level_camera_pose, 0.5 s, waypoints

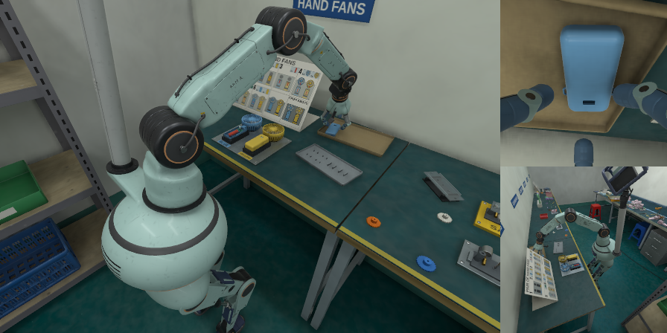R 375 529 966, 22 91 36, -52 -21 83, 57, tips 0 -37 147, 32 18 147, -32 18 146. Base. Camera 572, 0 63 78, 100 0 0
R594632491522591536448479583057t500500500i500500500m500500500 B500500500

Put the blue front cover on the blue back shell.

R593636492522591536449479584058m499500500
